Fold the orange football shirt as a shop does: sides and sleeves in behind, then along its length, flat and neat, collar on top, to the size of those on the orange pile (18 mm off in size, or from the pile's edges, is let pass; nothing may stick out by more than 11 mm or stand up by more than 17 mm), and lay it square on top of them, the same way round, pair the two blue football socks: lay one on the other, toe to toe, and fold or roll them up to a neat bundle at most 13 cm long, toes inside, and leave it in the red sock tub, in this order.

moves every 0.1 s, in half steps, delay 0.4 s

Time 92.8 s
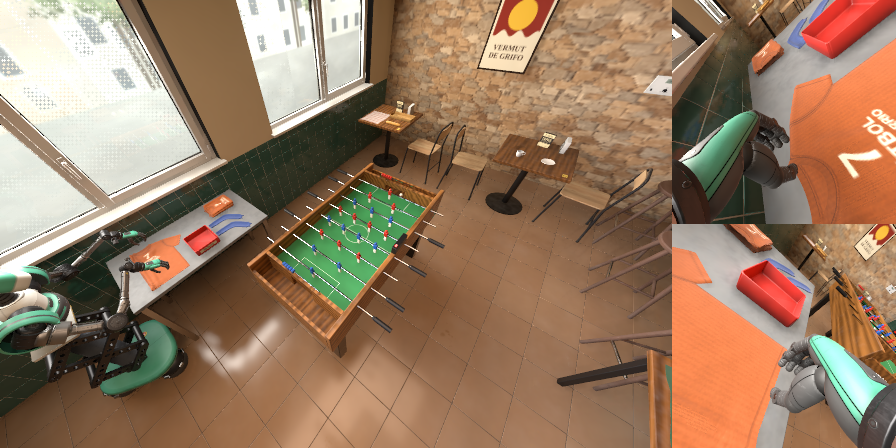C548 R169840460503600503564496577035t515522624i521571625m504572625r487572621l473574609e168816359 L091840525503600503437504423034t515478624i521428625m504429626r488428622l472426609e020818447

hold
hold
R498500498
hold
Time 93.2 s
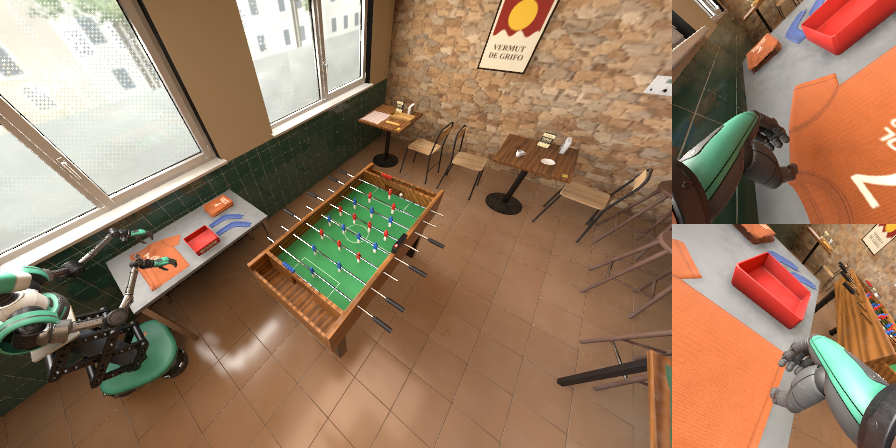C548 R175845466501600500564499577035t515522624i521571625m504572625r487572621l473574609e167814363 L096845532500600500436501423034t515478624i521428625m504429626r488428622l472426609e027817450

hold
R504510504t500497500i500503500m500503500r500503500l500503500 L504512504t500503500i500497500m500497500r500497500l500497500
R506524508500500502500 L508524506
R505534510l500503500 L510534508r500497500
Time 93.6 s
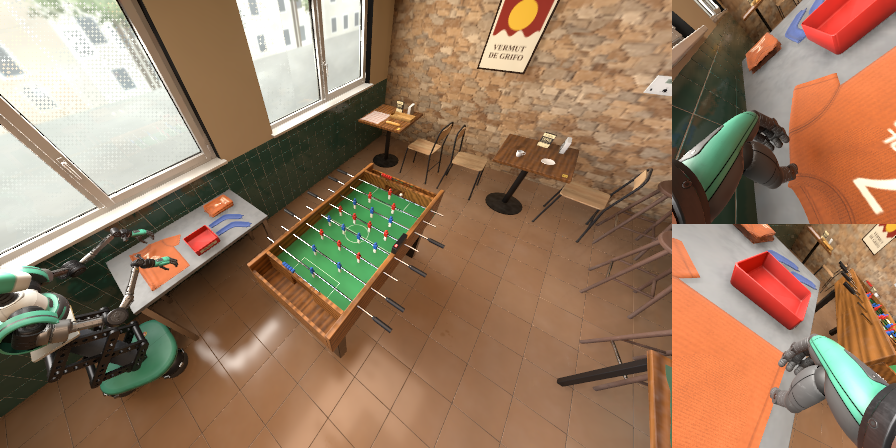C548 R175845466501600501564499577035t515522624i521571625m504572625r487572621l473574609e167814363 L096845532501600501436501423034t515478624i521428625m504429626r488428622l472426609e027817450

R505540510 L508540508
R504538506 L506536506
R502530502 L504530502
R502516500 L500516500
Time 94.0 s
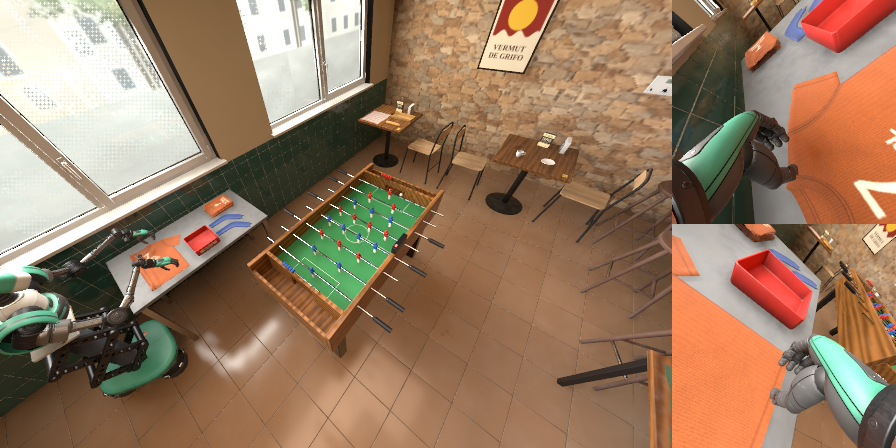C548 R175849468500600500564499577039t515520624i521574625m504574625r487574621l473576609e166814364 L097849533501600501436501423039t515480624i521426625m504426626r488426622l472424609e028818450

hold
hold
hold
R500500500500502500500 L500500500
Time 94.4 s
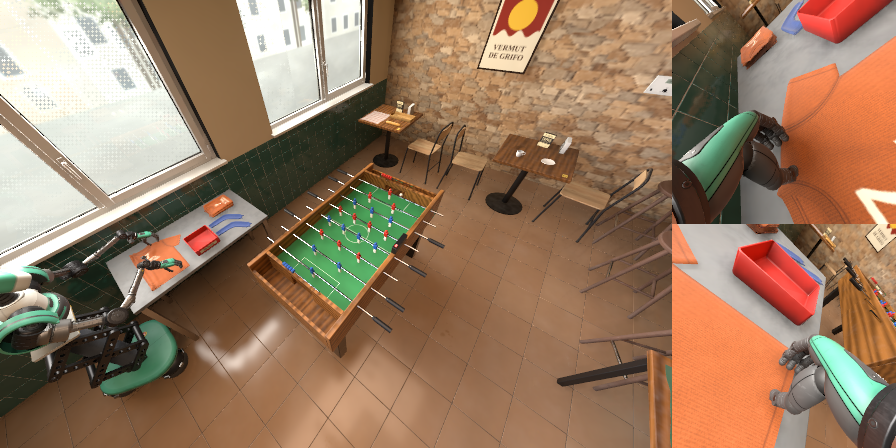C548 R176856469500600500564500577040t515519624i521574625m504575625r487575621l473577609e164815364 L098856534501600501436501423040t515481624i521426625m504426626r488425622l472423609e030819449

R500502500 L500502500
R500504500 L500506498
R500506500 L500506498
R500506500 L500506500
R500506500 L500506500
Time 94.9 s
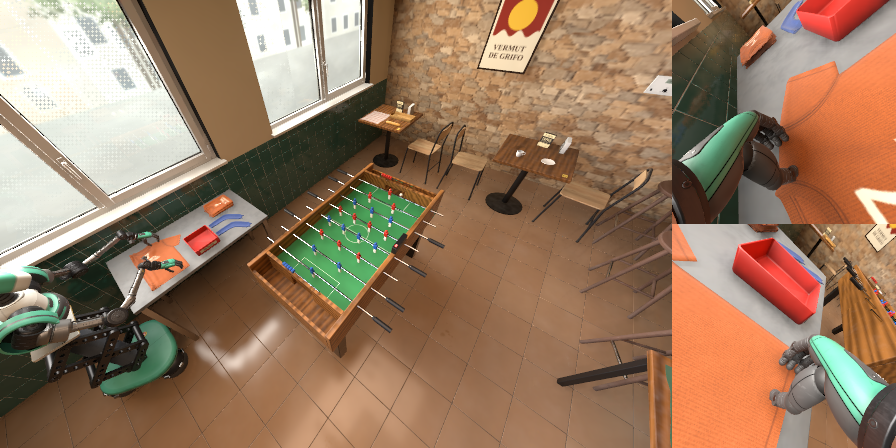C548 R176857469500600501564499577040t515519624i521574625m504575625r487575621l473577609e164815364 L098856534501600501436501423040t515481624i521426625m504426626r488425622l472423609e030819449

R500506500 L500506500
R500506500 L500508500m500499500
R498506500
R498508500
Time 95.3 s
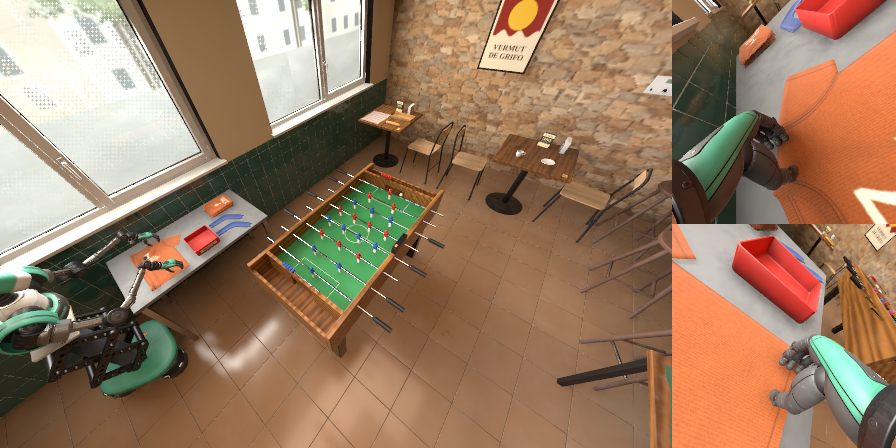C548 R176858469500600501564499577040t515519624i521574625m504575625r487575621l473577609e164816364 L098858534501600501436501423040t515481624i521426625m504426626r488425622l472423609e030819449

R500508500
Rm500500501
L500508500
Lt501499501
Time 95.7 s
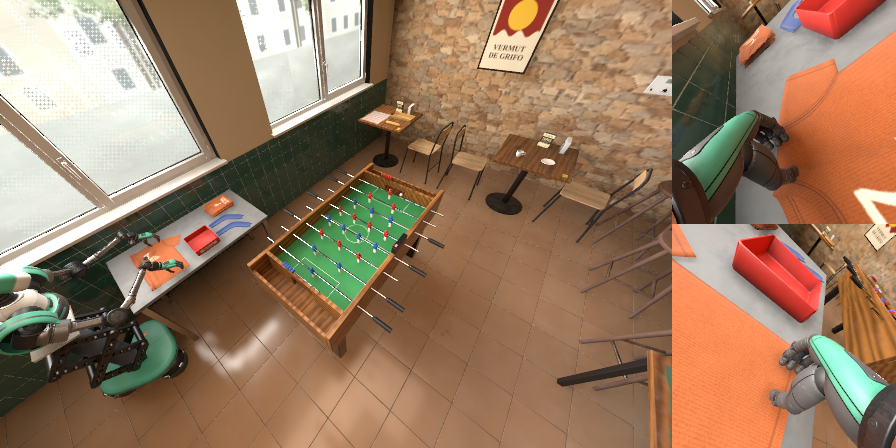C548 R176859469500600501564499577040t515519624i521575625m504575625r487575621l473577609e163816364 L098858534501600501436501423040t515481624i521426625m504426625r488425622l472423609e030819449

Lm499499500
Rt501500501
hold
Rt500502501i500497500m500497500r501498500l500497500 Lt501496500i500502501m500503500r500503500l500503500
Rt500505500i500495500m500495500r501495500l500495500 Lt500494499i500504500m501505500r500505500l500506500
Rt500506500m500495500l500495500 L500508500498500500500i500505500r500505500
R500508500t500506500i500495500m500495500r500496500l500495500 Lt500494500i500507500m500505500r500505500l500505500
Rt500506500i500495500m500495500r500496500l500495500 Lm500505500r500505500l500505500
Rt501506500i500495500m500495500r500496500l500495500 Lt500496500i500506500m500505500r500505500l500505500
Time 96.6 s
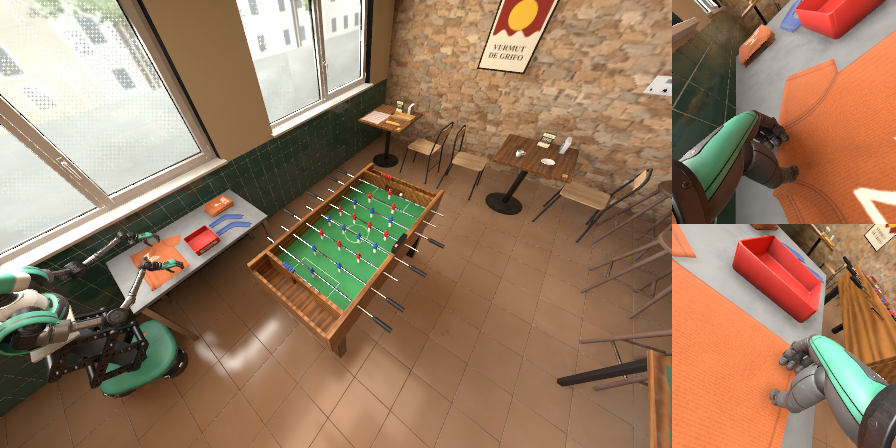C548 R176859469500600501564499577038t515520625i521573625m504573625r487574621l473576609e163816364 L098858534501600501436501423039t515480625i521426626m503426625r488426622l472425609e030819449

Rt501507500i500495500m500495500r500496500l500495500 L500510500t500495500i500507500m500505500r500505500l500505500
R502506500t501507499i500495500m500495500r500496500l500495500 Lt500494500i500507500m500505500r500505500l501505500
Rt500507499i500495500m500495500r500496500l500495500 Li500506500m500505500r500506500l501505500
R502508500t500506500i500495500m500495500r500496500l500495500 Lt500494500i500507500m500505500r500506500l500505500
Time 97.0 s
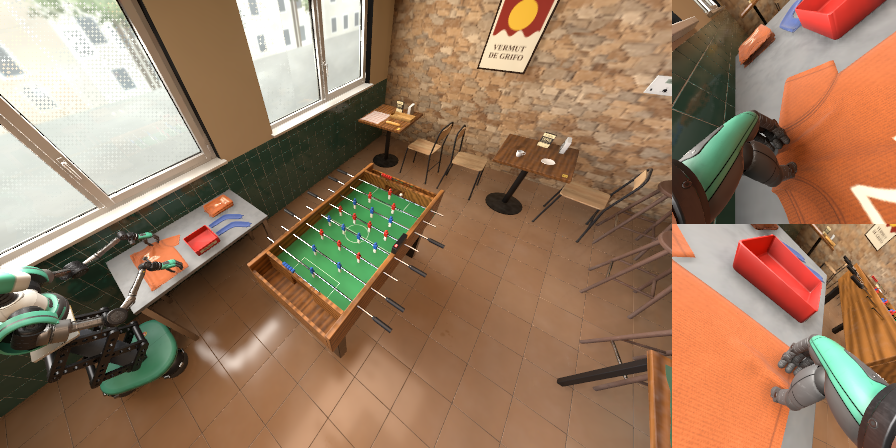C548 R176858469500600501564499577027t514524625i521567625m504567625r488568621l473569609e163816364 L098858534501600500436501423027t515475625i521433626m504433625r488433622l472432609e030819449

Ri500495500m500495500r500496500l500495500 Lt501493500i500507500m500505500r500506500l500505500
Rt500504500i500494500m500495500r500496500l500495500 L498508502t501493499i500507499m500505500r500506500l500505500
Rt500506500i500494500m500495500r500496500l500495500 Lt500493499i500508499m500505500r500506500l500505500
Rt500507500i500494500m500495500r500496500l500495500 Lt500493500i500507499m500505500r500506500l500505500
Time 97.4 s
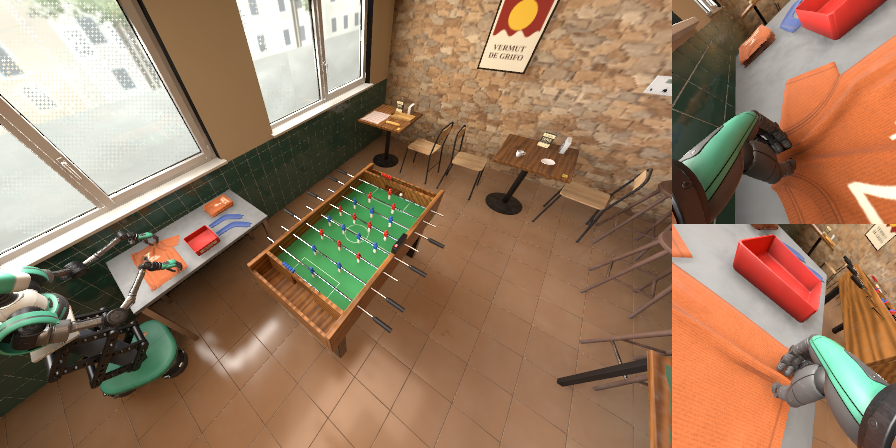C548 R176859469500600501564499577015t515531624i521561626m504561625r488563621l472563609e163816364 L098858534501600500436501423016t514471625i521440626m504439625r488439622l473438609e030819449

Ri500494500m500494500r500496500l500495500 L500508500i500506499m500505500r500506500l500505500
Rt500508499i500493499m500494500r500496500l500495500 Lt500498499i500506498m500505499r500506499l500505500
Rt500504499i500493498m500494499r500496500l500495500 Lm500506499l500505500
Rt501514496i499493497m500496498r500493500 Li500503499m500506499
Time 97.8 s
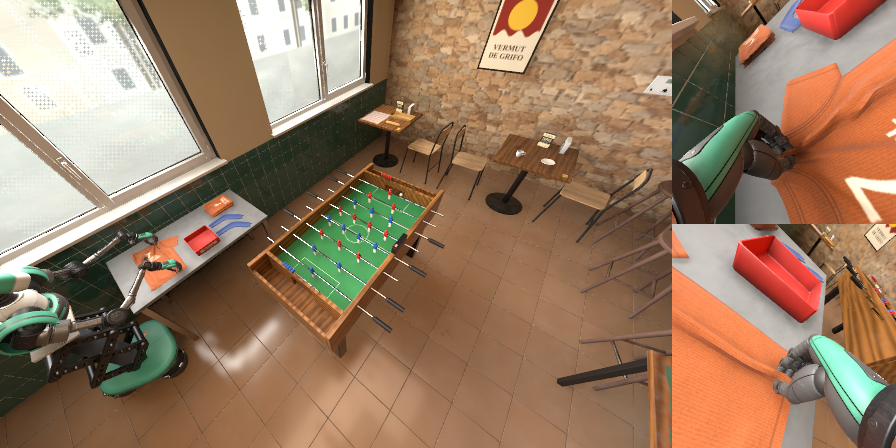C548 R176858469500600501564499577005t515535625i521555626m504555626r488558621l472557609e163816364 L098858534501600500436501423003t515465625i521447626m504445625r488446622l472444609e030819449

Rt503530488i498485494m501492496r500493500 Lt501487497i499506498m500502499r500501500
R500508498t505544477i497478489m501489493l501499500 Lt503471489i498513494m501505496
Rt506548474i497476488m502488493 Lt505458479i497521489m501508494
L500510502t506456475i497524487m501511493
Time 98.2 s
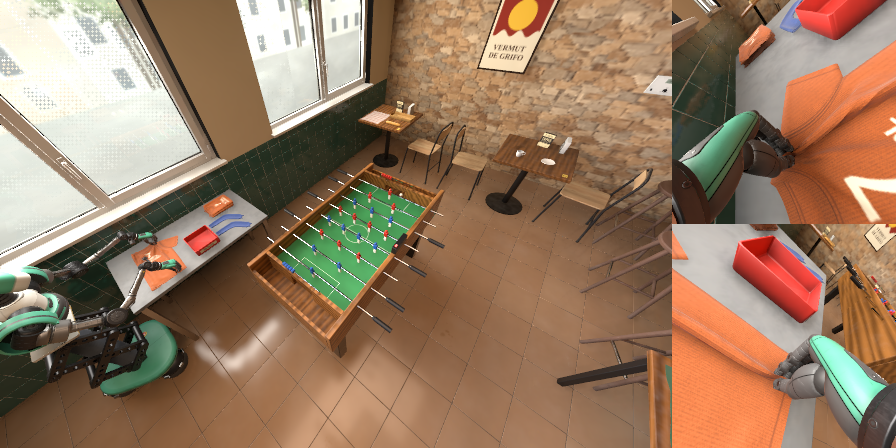C548 R176858469500600501564499577000t515535626i522551626m504551626r488553621l472551609e163816364 L098858534501600500436501423001t515466625i522450626m504449626r488453621l472450609e030819449

Lm501511494
Rt507545474m501487493
hold
hold
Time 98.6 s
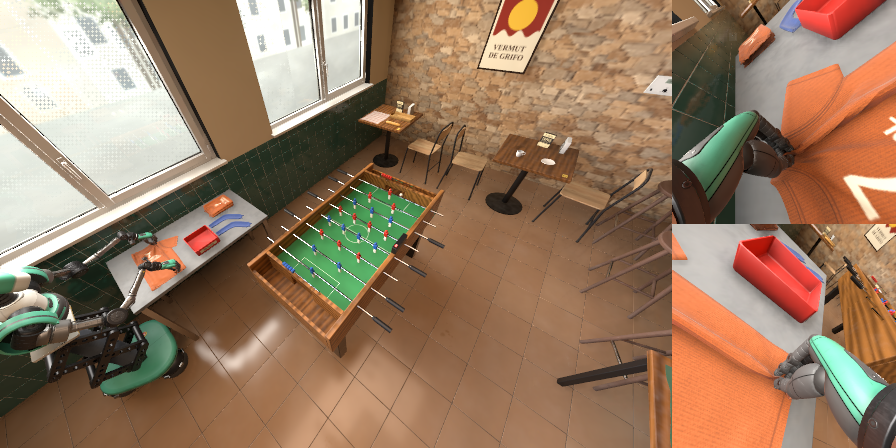C548 R176858469500600501564499577000t514538625i522551626m503550626r488547621l473549609e163816364 L098858534501600500436501423000t515463625i521448626m504449625r488453621l472451609e030819449

hold
hold
hold
hold
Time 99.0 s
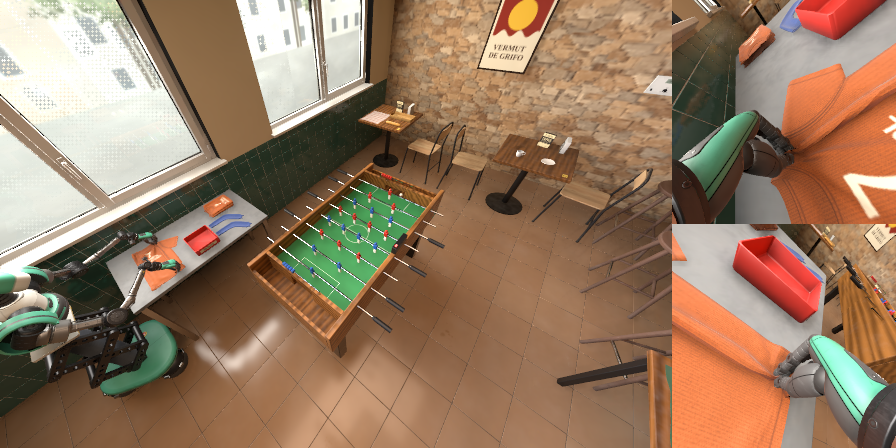C548 R176858469500600501564499577000t516539626i522551626m509551626r488547621l473549609e163816364 L098858534501600500436501423000t516462625i522448626m507449625r488453621l472451609e030819449

R500500498 L498502498500500502500
R498492496 L494496496
R498482494500498500500 L492488494i497526487
R497472490500498498500 L490478492
R493468486502500498500 L489470487502500498500
R489468485502500496500 L485468485504500498500
R487470483502500496500 L483470483504500498500
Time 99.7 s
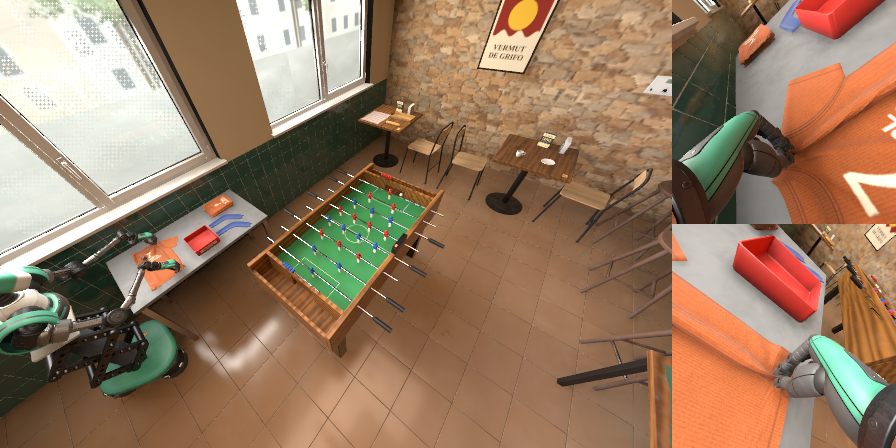C548 R176857468500600501564499577000t516539626i522551626m508551626r488547621l473549609e164816363 L097857533500600500436500423000t516462625i522447626m507449625r488453621l472451609e029819449

R485470481504500498500 L483470481504500496500
R483470479504500498500 L483472479
R481472477502500496500 L483472477502500498500
R481476479502500496500 L485474477502502498500
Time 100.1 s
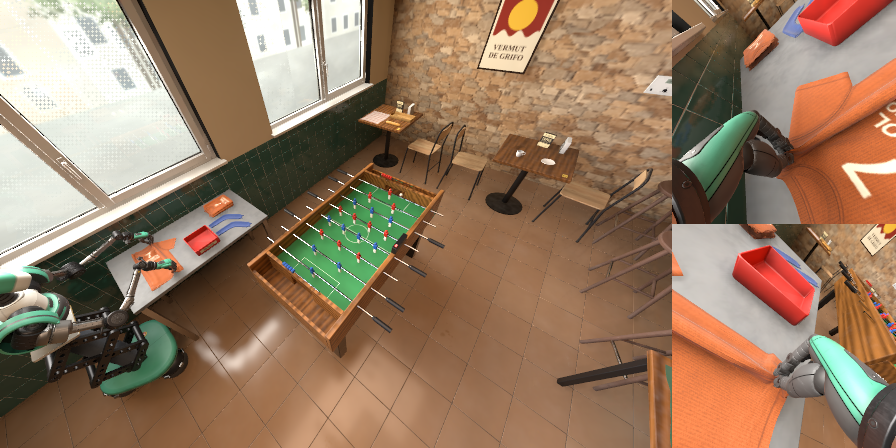C548 R174850465503600502564496577000t516539626i522551626m508551626r488547621l473549609e166817361 L094850530501600503436503423000t516462624i521447626m507449625r488453621l472451609e024819447

R483480481502500498500 L487478479502502498500
R485484483 L487482483502500498500
R489488487502500498500 L491486486
R494494494 L494492492
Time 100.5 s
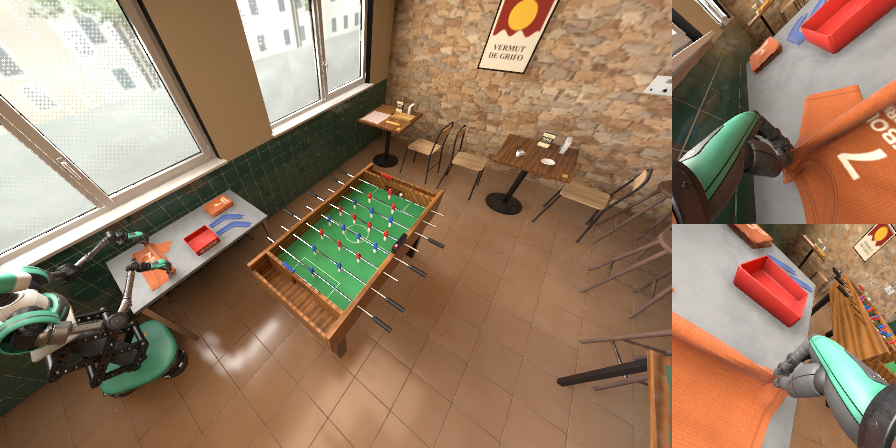C548 R170844461505600505564493577000t516539626i522551626m508551626r488547621l473549609e166818357 L091845526504600505436506423000t516462624i521447626m507449625r488453621l472451609e018820444

R498498498 L498498498500500500500
hold
hold
hold
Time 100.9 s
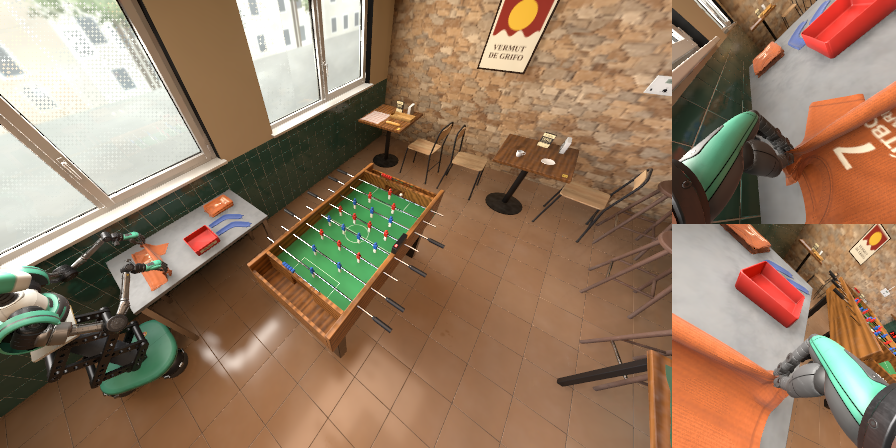C548 R168841458506600507564491577000t516539626i522551626m508551626r488547621l473549609e167819355 L089842523505600507436508423000t516462624i521447626m507449625r488453621l472451609e015820442

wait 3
R496494494 L496492496500500498500
R491486490502500498500 L493484490502500498500
R487478485 L489478485504500496500
R485476483504500498500 L487474483504500496500
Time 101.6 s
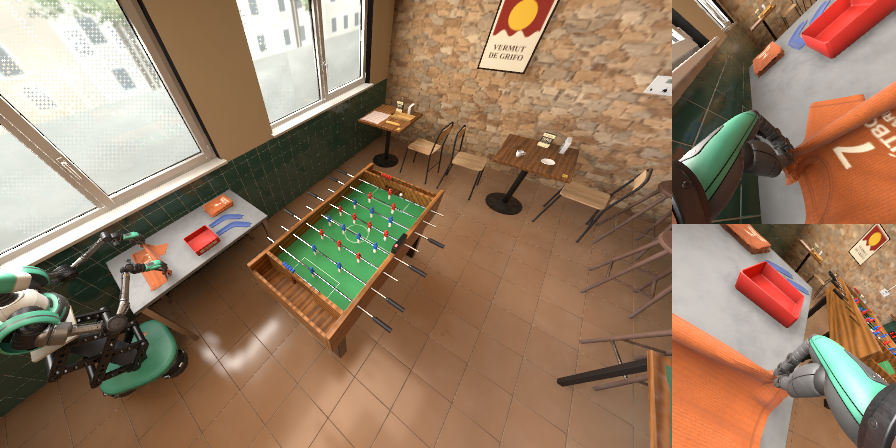C548 R168841458506600507564491577000t516539626i522551626m508551626r488547621l473549609e167819355 L089842523505600507436508423000t516462624i521447626m507449625r488453621l472451609e015820442

R483472479504500496500 L485470479504500496500
R481470477504498494500e511498489 L483468477504502496500
R479466475504498494500 L479466475504502494500
R477464473506500496500 L479464473506500494500
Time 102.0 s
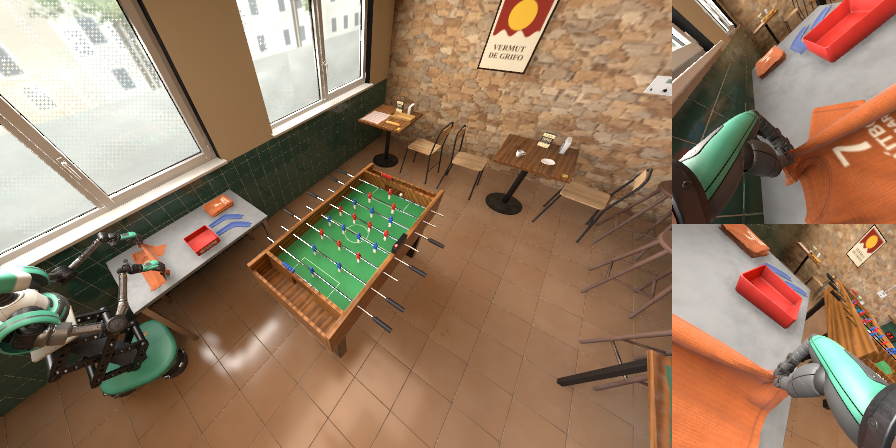C548 R165837455507599509564489576000t516539626i522551626m508551626r488547621l473549609e167820353 L087838520507599509437512423000t516462624i521447626m507449625r488453621l472451609e012820440

R475464471506500496500 L477464471506500494500
R475466471504500494500 L476464469506500494500
R473466471506500494500 L476466469506500494500
R472468469506500494500 L476466469506500494500
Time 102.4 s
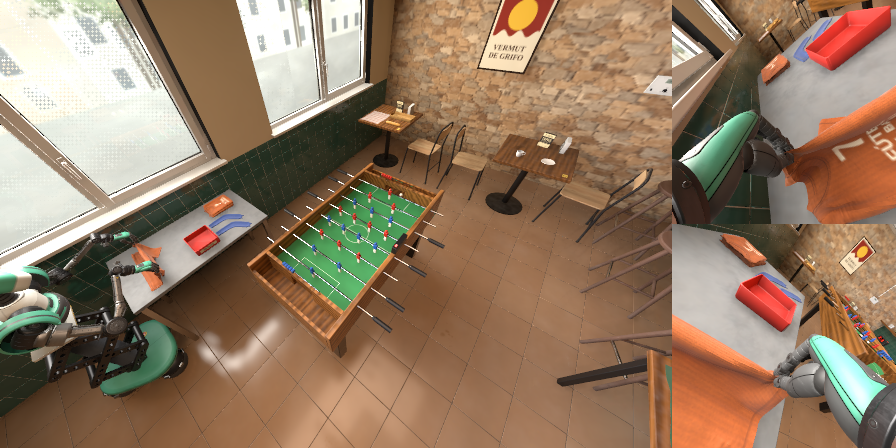C548 R161830450511599513563483576000t516539626i522551626m508551626r488547621l473549609e169820351 L083830515511599513437517424000t516462624i521447626m507449625r488453621l472451609e006820436

R474468469506500494500 L476468469506500494500
R476470469506500494500 L476470469506502494500
R475472471506500494500 L475472471506502494500
R475474473506500494500 L477474473506500496500
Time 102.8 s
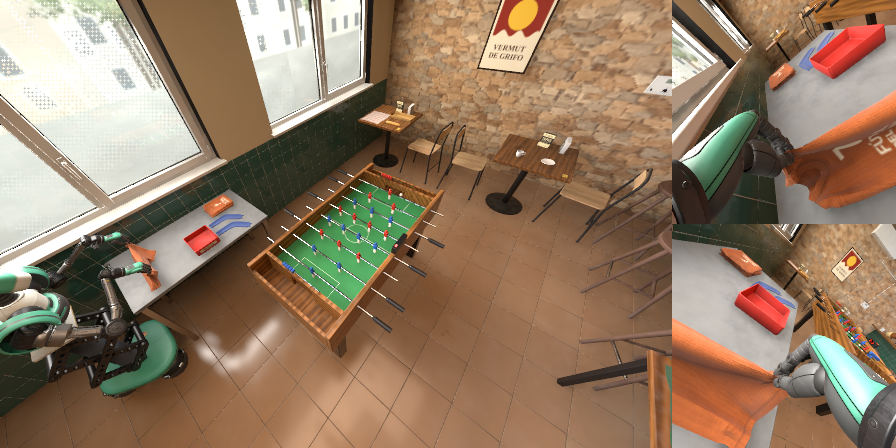C548 R156823444515597518562477575000t516539626i522551626m508551626r488547621l473549609e169820349 L077823509516597518438524425000t516461624i521447626m507449625r488453621l472451609e002821429

R477478475504500494500 L479478473504500496500
R481482477504500496500e504496498 L481482475504500496500
R483484481504500498500 L485484481504500496500
R489488485502500498500 L489488485
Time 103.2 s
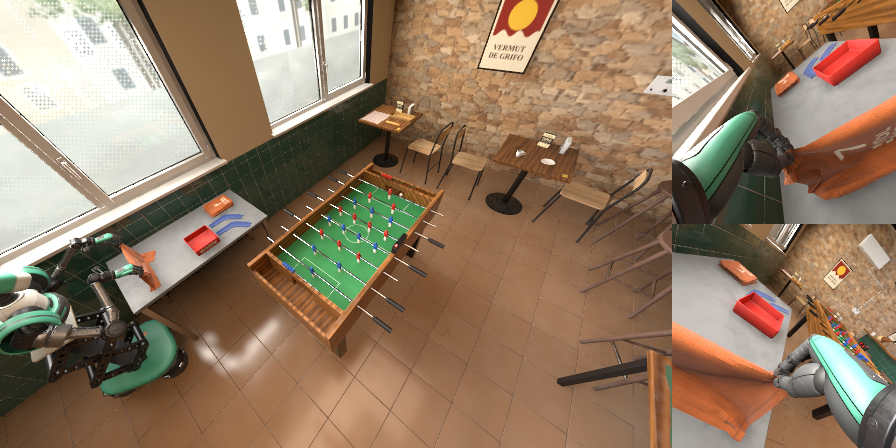C548 R151817438519595523561470574000t516539626i522551626m508552626r488547621l473549609e169821347 L072817503519595523439530427000t516461624i521447626m507449625r488453621l472451609e000823422

R492494492 L492492492
R498498498500500498500 L498498498500500500500
R500498500
hold
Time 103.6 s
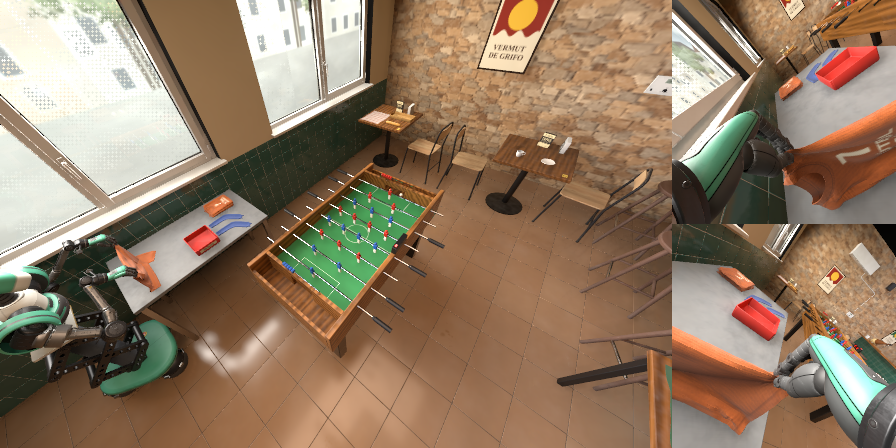C548 R147814434521594526560467573000t516539626i522551626m508552626r488547621l473549609e169821347 L069814499522594526440534428000t516461624i521447626m507449625r488453621l472451609e000824416

hold
hold
hold
hold
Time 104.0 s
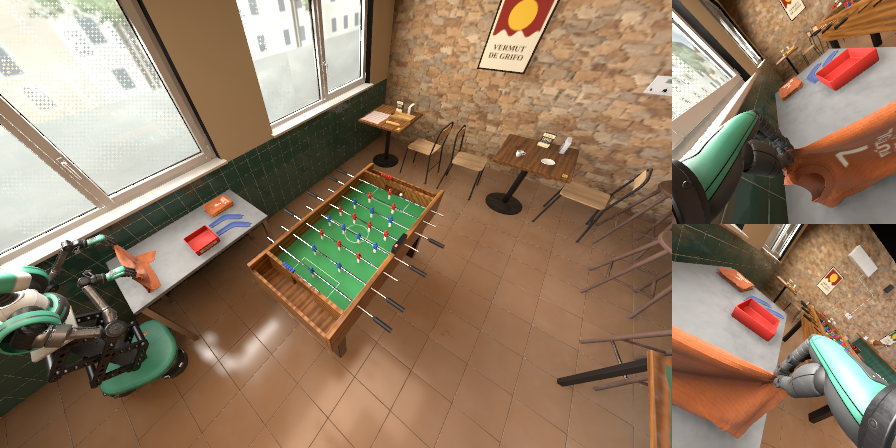C548 R147813433522594526560466573000t516539626i522551626m508552626r488547621l473549609e169821347 L069813498522594526440534428000t516461624i521447626m507449625r488453621l472451609e000824416

hold
hold
hold
hold
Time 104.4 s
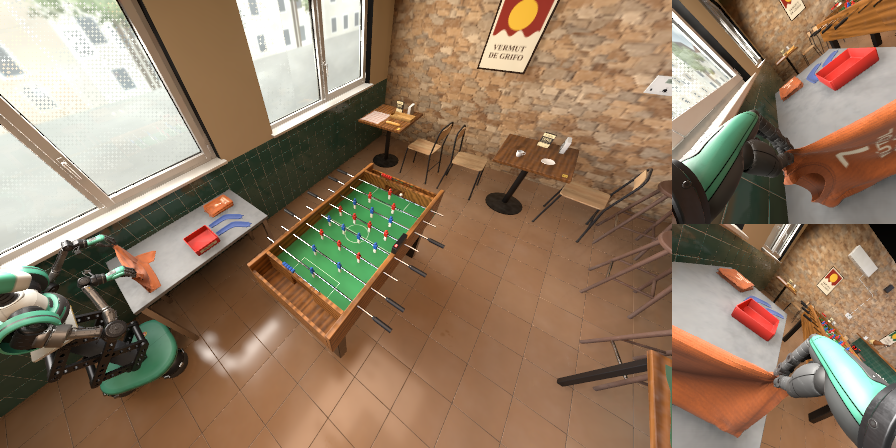C548 R147813433522594526560466573000t516539626i522551626m508552626r488547621l473549609e169821347 L069813498522594526440534428000t516461624i521447626m507449625r488453621l472451609e000824416

hold
hold
hold
hold
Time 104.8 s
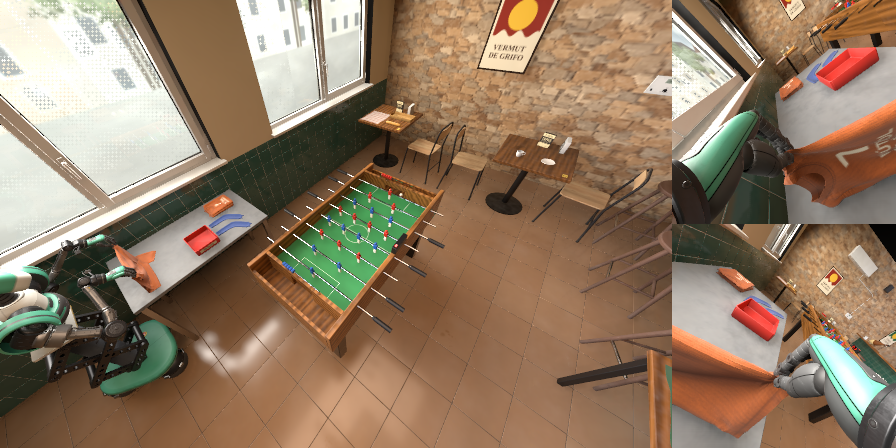C548 R147813433522594526560466573000t515539626i522551626m508552626r488547621l473549609e169821347 L069813498522594526440534428000t516461624i521447626m507449625r488453621l472451609e000824416

hold
R502500502498500504500 L502498502498500502500
R504498504494500508500 L504498504494500506500
R506498506490500509500 L506500506490500509500
R508498508488500509500 L508500508487500511500
R509500510485500511500 L509498510485500513500
R511500513485500513500 L509498512485500513500
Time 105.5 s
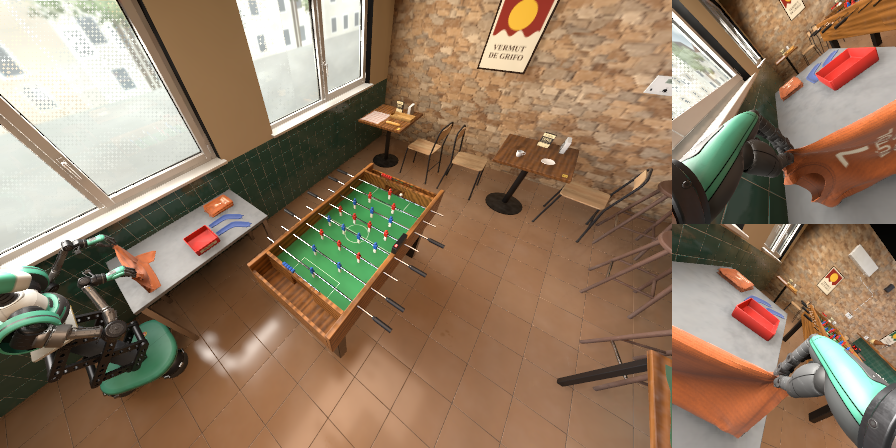C548 R147813433520595525560468573000t515539626i522551626m508552626r488547621l473549609e169821348 L069813499521595525440532427000t516461624i521447626m507449625r488453621l472451609e000823419

R513502515485500513500 L511504517485500513500
R515508517485500513500 L515510519485500513500
R519522521483500513500 L517522521483500513500
R521534523483500515500 L519534523483500515500
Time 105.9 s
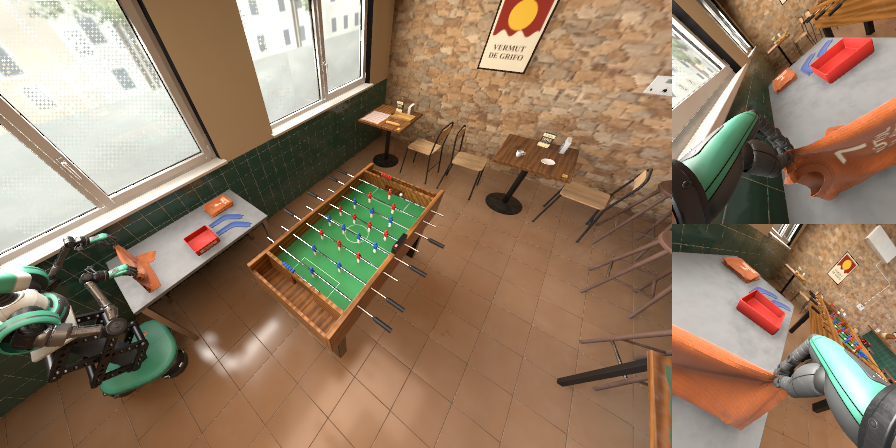C548 R148813435512598515562481576000t515539626i522551626m508552626r488547621l473549609e167820353 L070813500513598515437520425000t516461624i521447626m507449625r488453621l472451609e000817429

R521540525483500515500 L521540525483500515500
R521540525483500515500 L521540527483498513500
R523538525483500513500 L519540527483498513500
R523538525485500513500e509484514 L519538525485500513500
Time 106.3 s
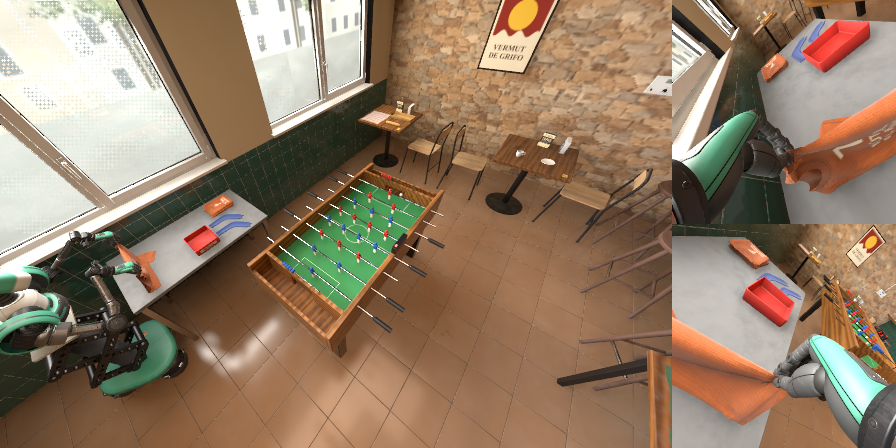C548 R151816438504600505564494577000t515539626i522551626m508552626r488547621l473549609e166819356 L073816503504600505436506423000t516461624i521447626m507449625r488453621l472451609e000812438

R521538525485500511500e519476513 L519538525485500513500
R523538523485502511500e513480515 L521538525485500511500
R521538523487500511500e509480516 L521538525487500511500
R519538523487500511500e513478515 L519538523487500511500
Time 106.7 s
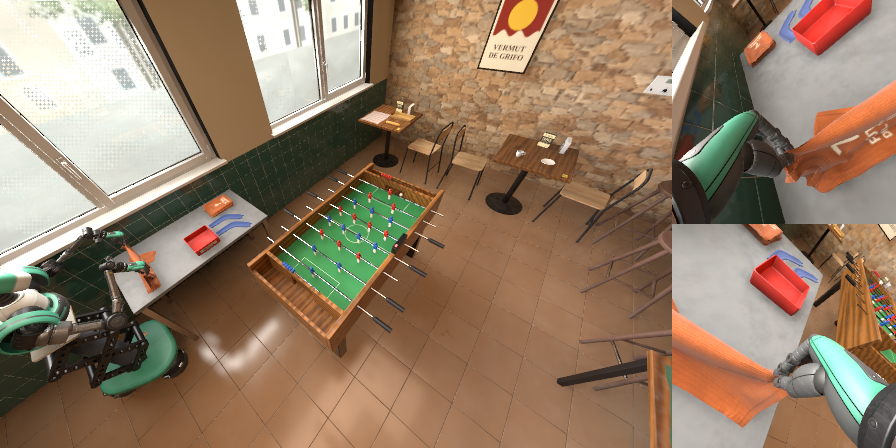C548 R156826444492599490563513577000t516539626i522551626m508552626r488547621l473549609e165818360 L077826509492599490437487424000t516461624i521447626m507449625r488453621l472451609e004806449

R519536521489500511500e515474515 L517538521490500509500
R517536521489500511500e513474515 L517538521490500509500
R517532521490500509500e511472519 L517532521490498509500
R519528521492500508500e509472518 L517528521492498508500
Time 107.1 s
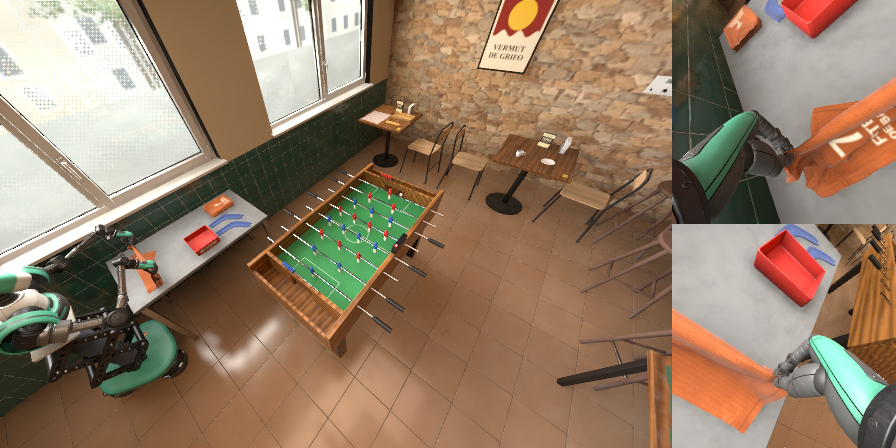C548 R160834449483596479561527574000t516539626i522551626m508552626r488547621l473549609e168813363 L082834514483596480438473426000t516461624i521447626m507449625r488453621l472451609e014806455

R519522521e503480516 L517522521496500504500
R519516521498502502500 L517518523
R517512519 L517514521500500500500
R515510519 L515510519
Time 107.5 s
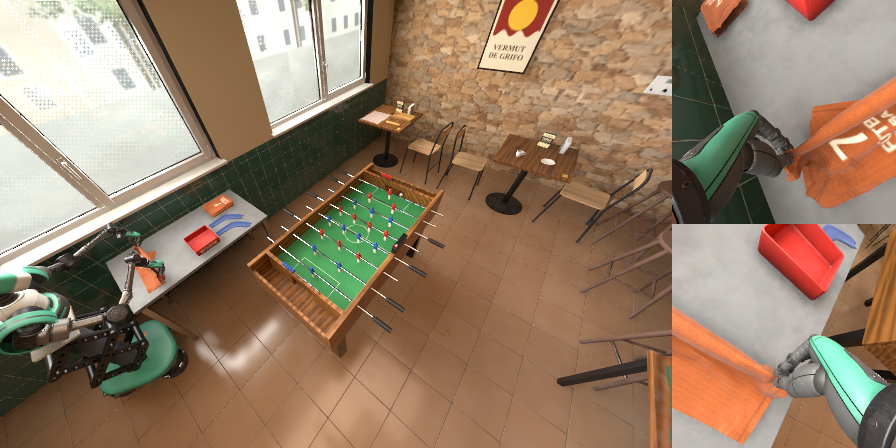C548 R163842453476593471559538571000t516539626i522551626m508552626r488547621l473549609e171807367 L085841518476593471441462429000t516461624i521447626m507449625r488453621l472451609e024807458

R513508517500500500500 L513508517500500502500
R511504513 L511506515
R508502506 L508502508500500500500
hold
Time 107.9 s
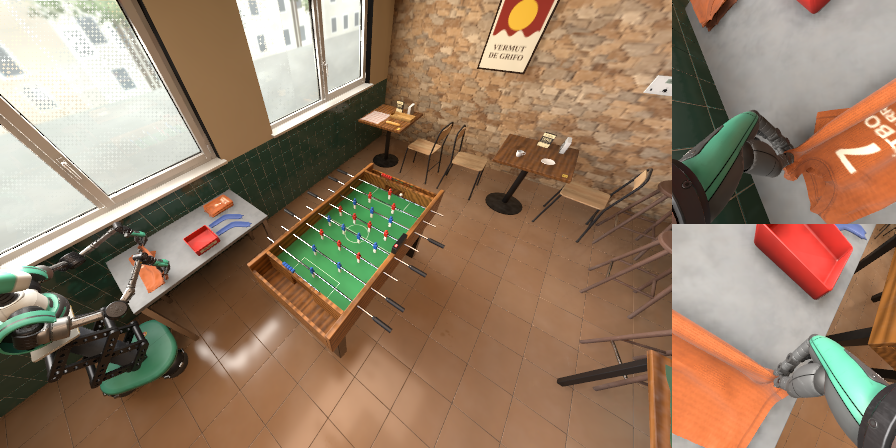C548 R167845458474591469559540570000t516539626i522551626m508552626r488547621l473549609e169804371 L089845523475592469441460430000t516461624i521447626m507449625r488453621l472451609e030806460

hold
hold
hold
R504502506 L504502504
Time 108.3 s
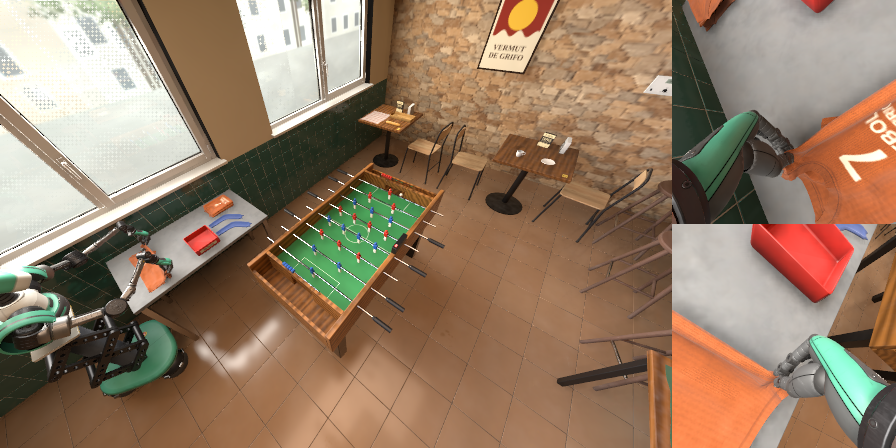C548 R169846460474591469559541570000t516539626i522551626m508552626r488547621l473549609e169803373 L091846525474591469441459430000t516461624i521447626m507449625r488453621l472451609e033805461

R507504510 L507506510
R511506515500498502500 L511510515
R513510517 L511512517
R513514517 L513514517500498500500
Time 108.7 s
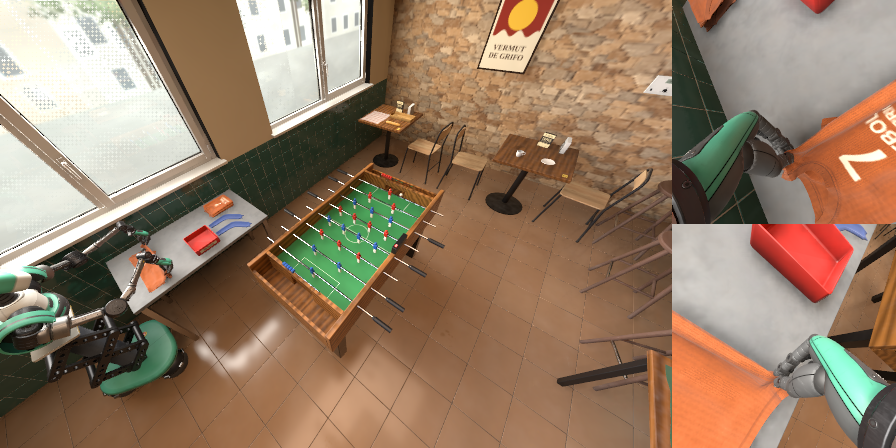C548 R169846460474592469559540570000t516539626i522551626m508552626r488547621l473549609e168803373 L091846525474592469441460430000t516461624i521447626m507449625r488453621l472451609e034805461

R513518515 L513518517
R509520512 L513518517
R509520510 L511518513
R508518506 L507516510
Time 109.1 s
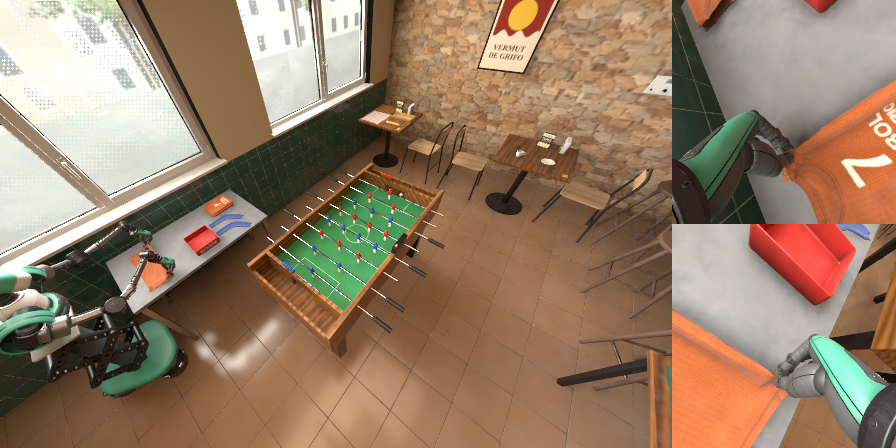C548 R172848463474591469558541571000t516539626i522551626m508552626r488547621l473549609e167801376 L093849528474591469441460430000t516461624i521447626m507449625r488453621l472451609e039804462

R504516504 L506512508
R502510502 L504506504
hold
hold
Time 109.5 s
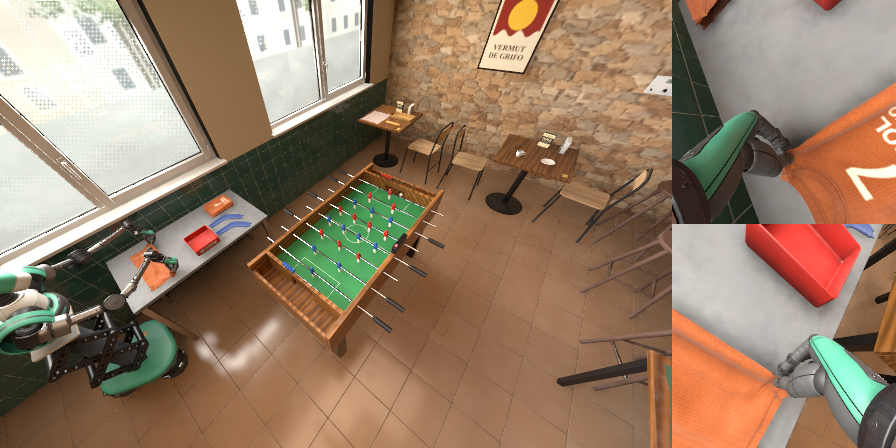C548 R174853466473591468558541570000t516539626i522551626m508552626r488547621l473549609e164800379 L096853531474591469442459430000t516461624i521447626m507449625r488453621l472451609e044802463

hold
hold
hold
hold
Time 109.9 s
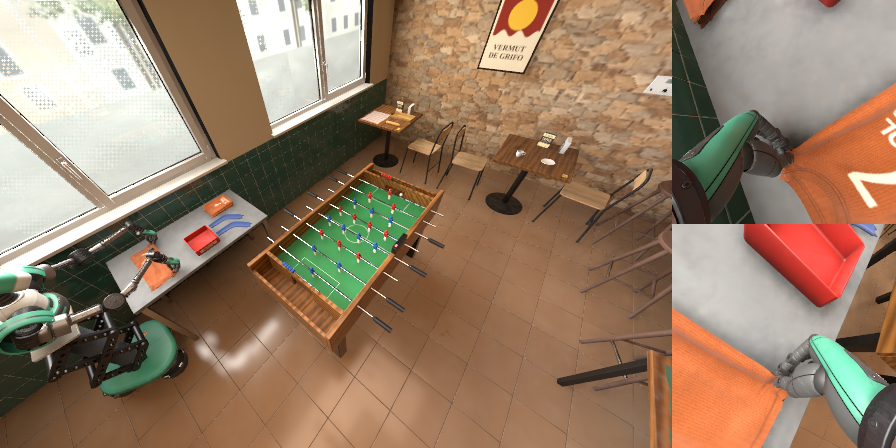C548 R174855466474591469558541571000t516539626i522551626m508552626r488547621l473549609e164800379 L097854532474591469442460429000t516461624i521447626m507449625r488453621l472451609e045802463

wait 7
R502500500 L502500502
R502500502
R504500504 L504500504
R504500506 L504502504
R504500504 L506502504
R504500502500502498500 L504500504
hold
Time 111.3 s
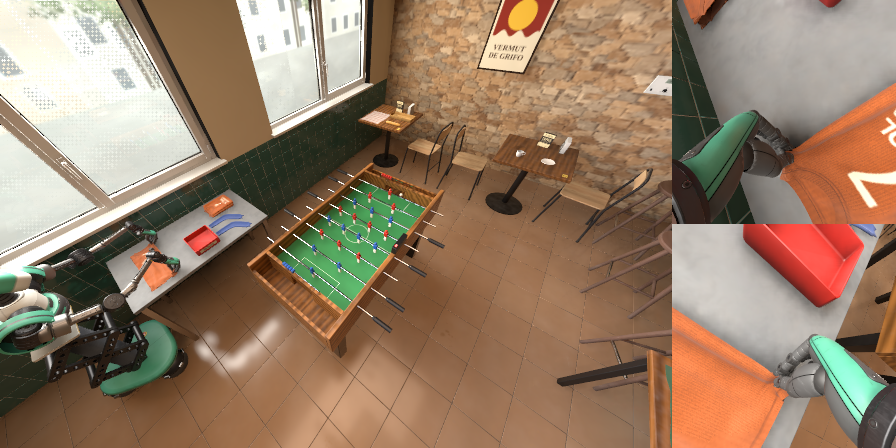C548 R175855467474591469558541571000t516539626i522551626m508552626r488547621l473549609e164799380 L097854533474591469442460429000t516461624i521447626m507449625r488453621l472451609e046802463

R500500500500500500500
hold
hold
R502498502 L500500500t505459477i497526487m498510494
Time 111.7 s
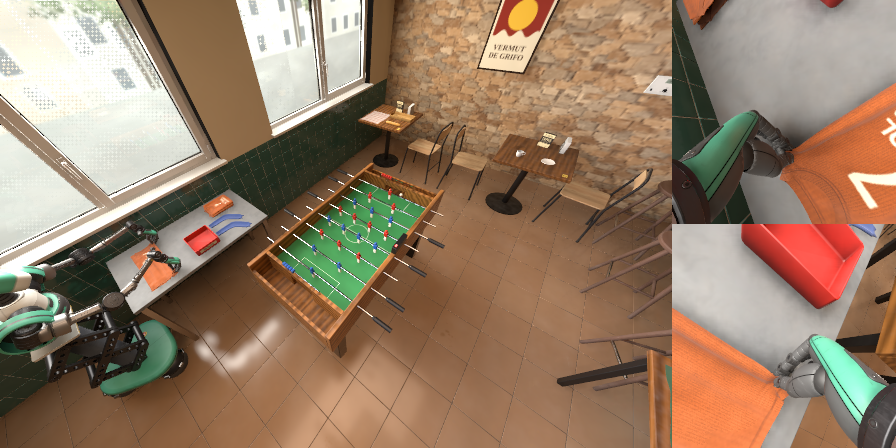C548 R176855468474591469559540570000t516539626i522551626m508552626r488547621l473549609e163798381 L098855534474591469442459429000t516461624i521447626m507449625r488453621l472451609e047801463

Rt503532484i497486493m496493495r499506501l498506501 L502500502t503471486i498516493m498504497r499494501l499494501
R502498502t501505496i499505499m497507499r499518502l498513501 L504498502t501496497i500497499m497490500r500487501l498485501
R502498502t500484499i500517500m498516499r499521501l499520500 Lt500514500i500484500m498482501r500477501l499478501
R504496504t502480500i502518500m499514499r501514500l501518500 L502496502t501519500i503482499m499483500r500483500l500484500
Rt501478500i501518499m499516500r501508498l501511499 L502498504t500522501i502482498m499486500r501491499l501492499
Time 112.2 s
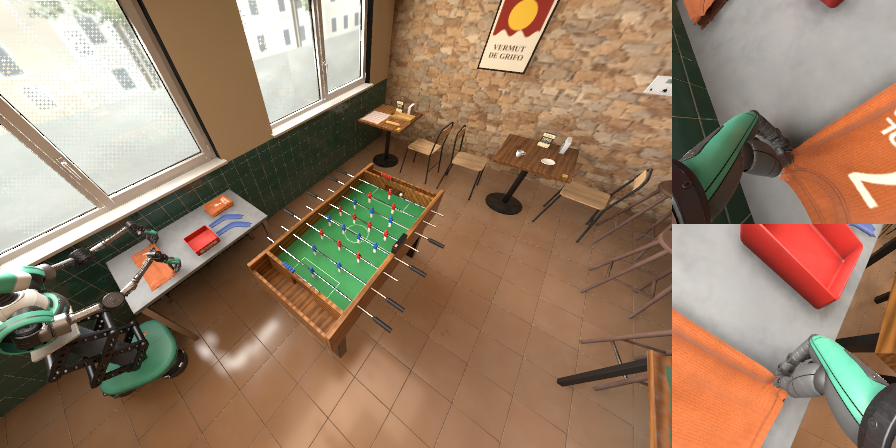C548 R176855468474591469558541570000t515539626i522551626m508552626r488547621l473549609e163798381 L098855534474591469442460429000t516461624i521447626m506449625r487453622l472451609e047801463

R502498504t500491500i500508499m499508500r501505499l501506499 L504498504t500510500i501493499m500494500r500494499l502494499
Rt500499500i500501500m499504501l501503499 Lt500502500i500499500m500498500
Rr500503500
Rm500499500 Lm500501500r500499500
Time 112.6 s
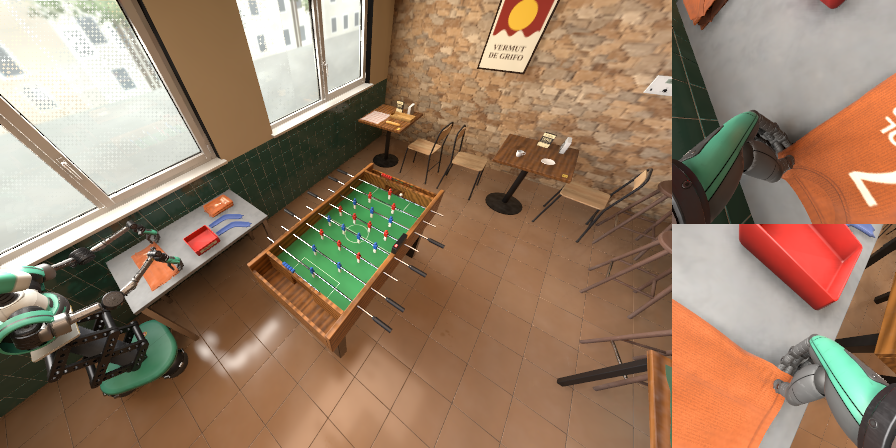C548 R176855469474591469558541570020t515530624i521565626m505564625r487567623l471568610e162797382 L098854534474591469442459429020t515470624i521435626m504434625r487434623l471431611e048800463

Lt500499500
hold
R502498500 L502498500
R510490508502500498500 L508492508500502498500
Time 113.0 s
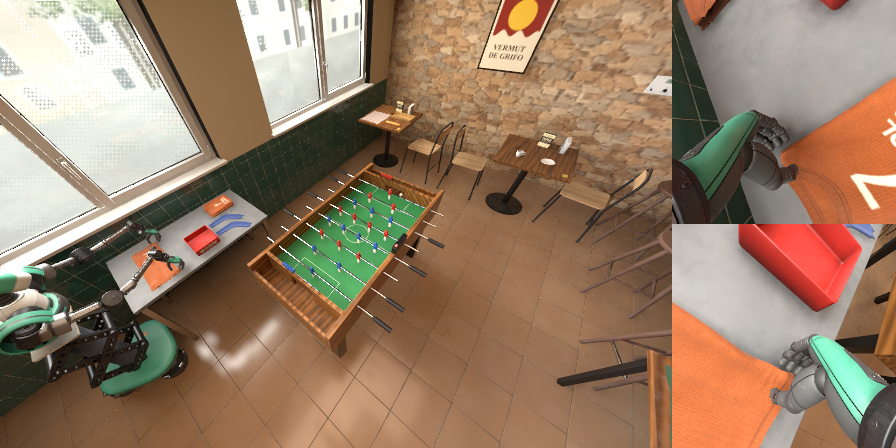C548 R177854469474591469558541570035t515522624i521572626m504572626r488572622l473574609e162796383 L099854535474591469442459429036t515479624i521428625m504428625r487428622l473426610e049799464

R517480519504500496500 L513482515502502494500
R513466515508500490500e518484495 L509468510508500490500
R504458506515500485500e540504470 L502458504517500487500
R496450494521498481500 L494450494523500483500
R493446488525498479500 L491444488525500479500
